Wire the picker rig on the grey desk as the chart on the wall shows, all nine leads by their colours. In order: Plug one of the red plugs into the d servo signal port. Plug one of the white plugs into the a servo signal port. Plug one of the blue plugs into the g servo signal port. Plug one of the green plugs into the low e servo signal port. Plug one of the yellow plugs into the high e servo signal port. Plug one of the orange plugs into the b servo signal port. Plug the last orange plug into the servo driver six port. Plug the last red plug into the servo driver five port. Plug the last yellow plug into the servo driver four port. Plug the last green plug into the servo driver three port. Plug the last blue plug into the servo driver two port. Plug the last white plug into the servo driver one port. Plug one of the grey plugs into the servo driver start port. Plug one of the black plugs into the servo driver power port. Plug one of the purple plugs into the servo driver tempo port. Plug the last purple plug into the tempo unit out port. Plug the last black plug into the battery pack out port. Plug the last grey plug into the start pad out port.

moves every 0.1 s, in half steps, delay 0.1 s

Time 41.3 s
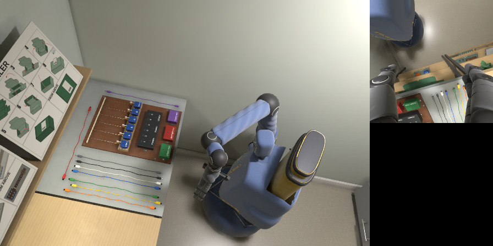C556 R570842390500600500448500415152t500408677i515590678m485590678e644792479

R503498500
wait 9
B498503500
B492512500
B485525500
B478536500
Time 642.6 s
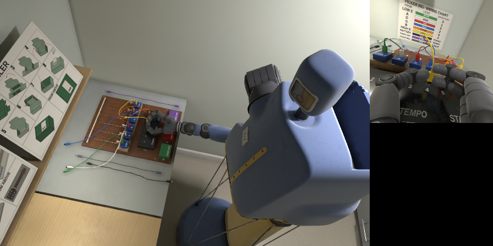C556 R488869493403512521518478596005t500485659i515512660m485513661e670827436

R497500500
hold
R499498499
hold
hold
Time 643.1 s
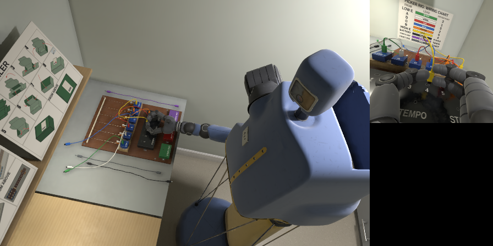C556 R487869493403512521518478596005t500485659i515512660m485513661e670828436

hold
R500502497
R498506496
R497508494
R496508496
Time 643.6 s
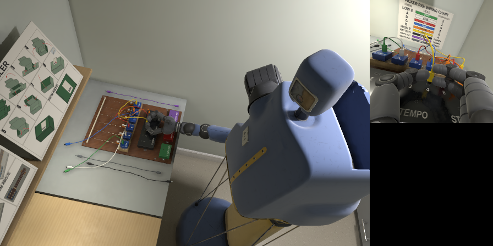C556 R487871492403512521518478596005t500485659i515512660m485513661e669828436

R497506497
R497502500
R497502500
R497502500
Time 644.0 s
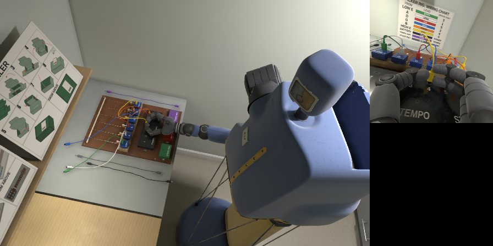C556 R486872493403512521518478596005t500485659i515512660m485513661e668829436

hold
hold
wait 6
Rt500507497i500494497m500494497
R500498497500498500500
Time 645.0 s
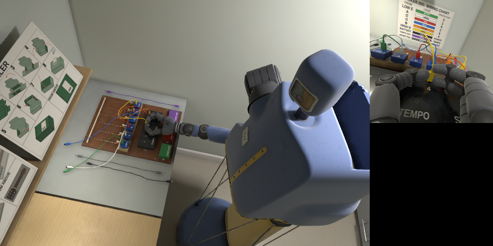C556 R486872493403513521518478596005t500485658i515512660m485513661e668829436

R500500497499496501500
R499500499499498501500t500507496m500493496
R500502500497502500500
R500502500497502500500
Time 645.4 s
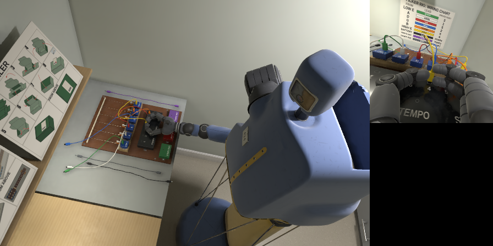C556 R486872492403512520517479596005t500485659i515512661m485513661e668829437

R500502500497498500500
hold
R500502500499500501500
hold
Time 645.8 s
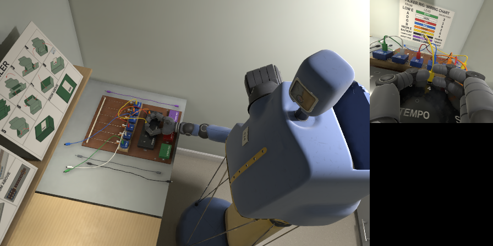C556 R486872493403512519517481597005t500485659i515512661m485513661e668829437

R499502499
hold
hold
hold
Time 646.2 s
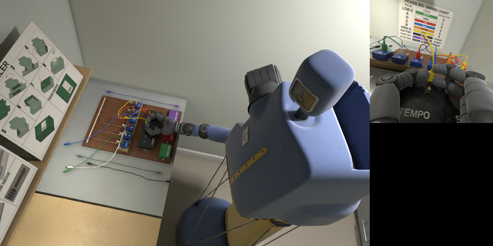C556 R486872493403512520517482597005t500485659i515512661m485513661e668829437

Rt500510494i500492495m500490495
R499502499499500499500t500511494i500491495
hold
R500504500497498500500
hold
R500506500497502500500m500489495
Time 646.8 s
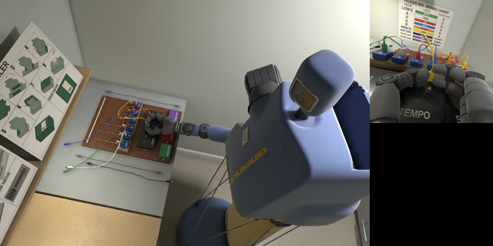C556 R486873493403512519517483597004t500485659i515511661m485513661e668829438

hold
R499508499500498500500
R499508499500496500500
R500508500500500500500
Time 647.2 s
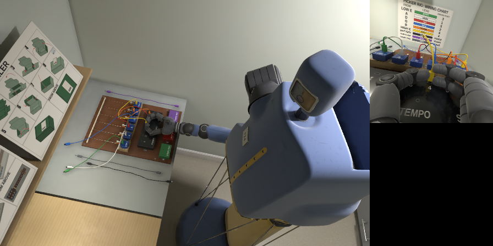C556 R486873493403512519517484597004t500485659i515511661m485513661e668829438

R499508499
R499508499
hold
hold
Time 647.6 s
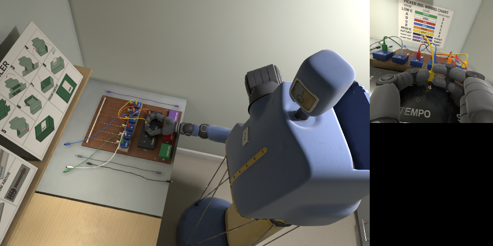C556 R486873493403512519517484597004t500485659i515511661m485513661e668829437

Rt500514492i500488493m500487493
R499508499499498499500t500514491m500486492
hold
R499510499500504500500e500500508
R499510499500504500500e501500514
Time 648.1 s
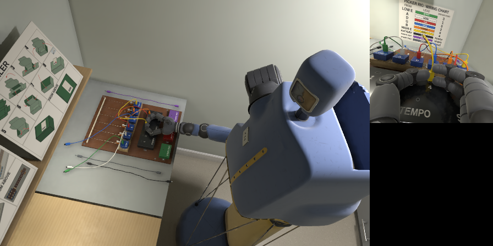C556 R486873493403512519517485597004t500485659i515511661m485513661e668829438

R500510500500498500500e502498524
R499508501500496500500e499498518
R497508500500502500500e494502497
Re494504489
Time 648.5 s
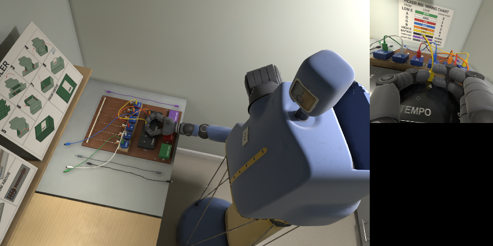C556 R486874493402512518517484597004t500485659i515511661m485513661e669828441

R499508499501500499500
hold
R497508500500498500500
hold
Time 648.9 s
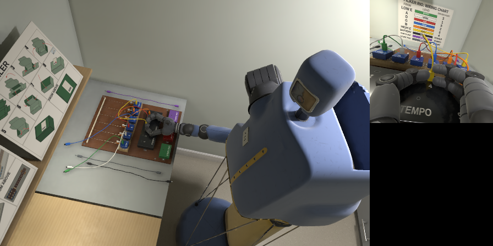C556 R486874492403512519517484597004t500486658i515511661m485513661e668828440

hold
R499502499
R499496499t500510494i500493495m500490495
Rt500502498i500501498m500499498
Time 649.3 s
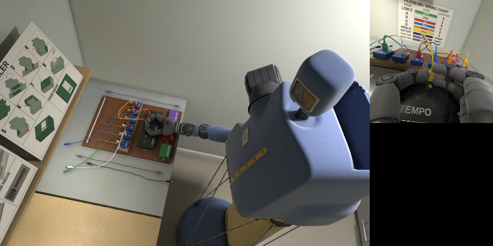C556 R486874493403513519517484597004t500485659i515511661m485513661e669828440

R499496499t500496500i500507499m500504499
R501496499t500495500i500507500m500505499
R503496497t500494501i500506501m500505500
R503496497t500497500i500502500
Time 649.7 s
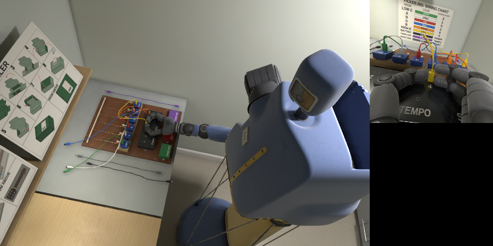C556 R486874493403512519517484597014t500481658i515518660m485518660e669828440

Rt500499500m500501500
hold
Rm500499500
R501498499
R508494497
R515490495
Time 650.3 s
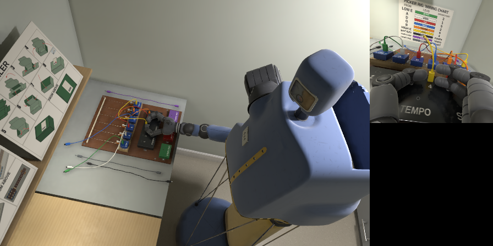C556 R487873492403512519517484597016t500480658i515518660m485518660e670827440

R527486492
R534478490503500500500
R533452487521500495500
R524422486539500490500t500499500i500502500m500502500
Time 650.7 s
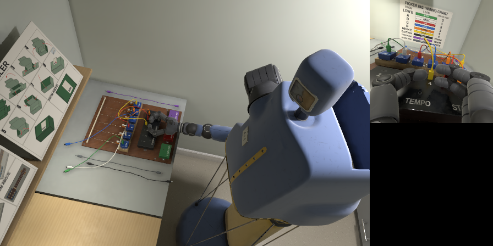C556 R492871491403513519517484597016t500480658i515518660m485518660e674825438

R508410477549498488500
R492412468553492487500
R476426464555486485500t500499500
R467442465549484485500
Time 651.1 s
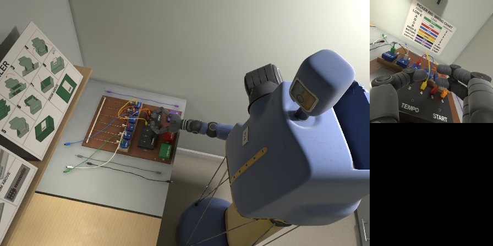C556 R494852486403515521510447584018t500479659i515520660m485520660e682820441

R476468475529490492500
R491486489
R498496496501498501500
hold
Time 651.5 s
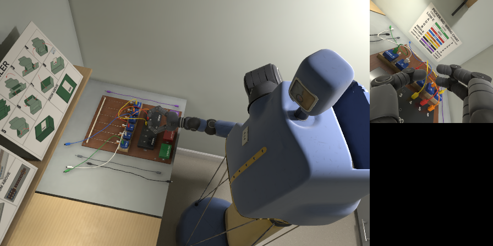C556 R490846482403517518502432573019t500478658i515520660m485520660e681820445

R498498496504498498500
R481486482522492493500
R462472468541484488500
R450468462550480487500
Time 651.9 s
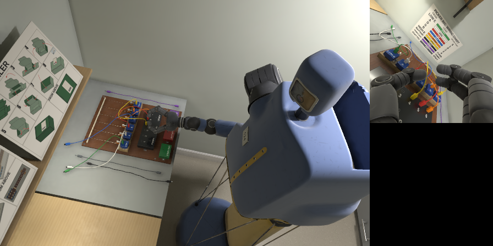C556 R487844479403517515497424565019t500478658i515520660m485520660e678822449

R450474460552478485500
R447478460553478487500
R447482460553478487500
R447484460553480487500
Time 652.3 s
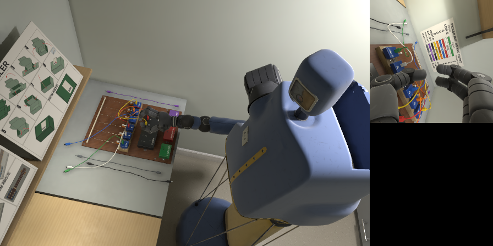C556 R476839471403523508481407530019t500478658i515520660m485520660e669825460

R447486460552480488500
R447490460552478488500
R448492462553478487500
R446494461553480487500
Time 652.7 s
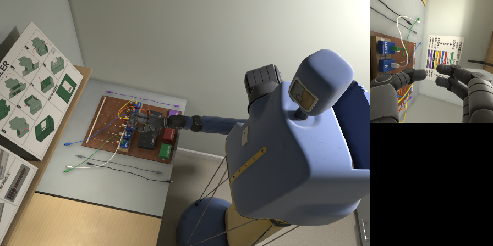C556 R466837464404528504472404494019t500478658i515520660m485520660e659829466

R447494460552480488500
R447494460552480488500
R447494460553480487500
R446496458552478485500
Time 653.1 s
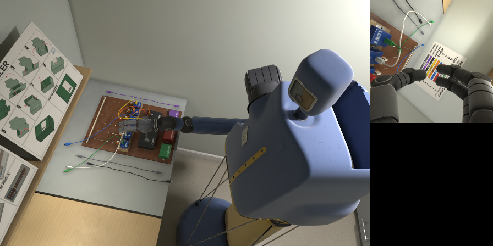C556 R453837455407536503467420449019t500478658i515520660m485520660e640835471

R444498457552478485500
R443500458552478485500
R443500456552478485500t500496500i500504500m500504500
R442502454550478484500t500488500i500513500m500513500
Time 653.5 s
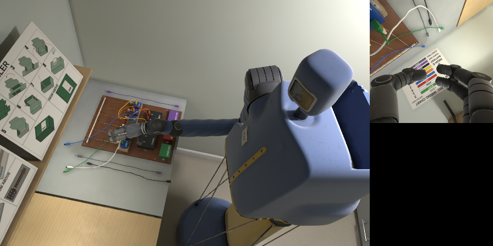C556 R441837447411545504471450418019t500478658i515520660m485520660e620838473

R440504453550478481500t500484506i500520510m500520510
R439504451547476478500t500482515i500521517m500521517
R437506450547476475500t500486516i500514515
R434508450546476474500i500507508m500507508
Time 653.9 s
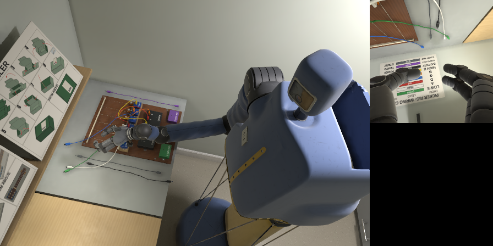C556 R427840437417555508482486403061t500459669i515543673m485543674e594838477

R431512448543474471500
R428514445540472466500
R427516443537470463500
R426520442531470461500t500498500
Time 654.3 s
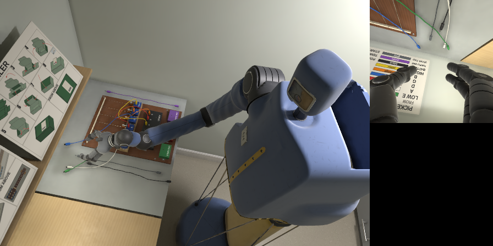C556 R414843428426566512499516401071t500454677i515547678m485547678e570833483

R427526438524468457500
R427532441518468454500
R428542445512470451500
R434552453505474450500
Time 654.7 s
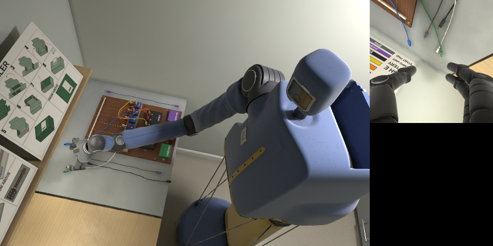C556 R396852416450586512532531411072t500452677i515547678m485547678e542831452

R446558461498476449500
R464560475494480454500
R478554482493486458500
R490544493494490468500
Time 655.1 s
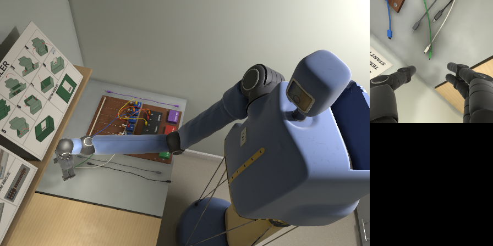C556 R386866409482598504556513418072t500452677i515547678m485547678e523822427

R496532496495494476500
R500520500498496485500
R501508499500498492500
R503502500500500497500
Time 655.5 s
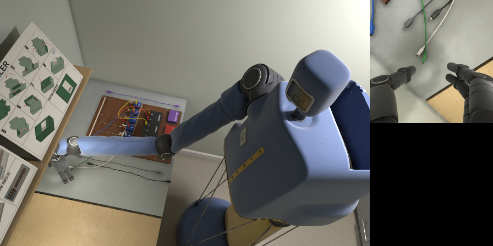C556 R385873408499600500561501421072t500452677i515547678m485547678e516816423

hold
hold
hold
hold
hold
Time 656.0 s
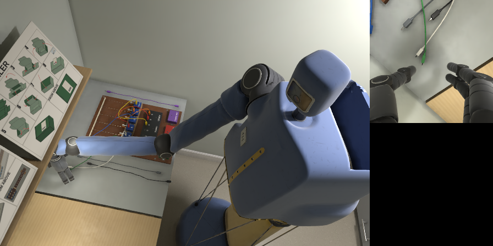C556 R386873408500600500561500420072t500452677i515547678m485547678e516816423

R503496500
hold
R503496500
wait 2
R506512497
R508528497501498499500
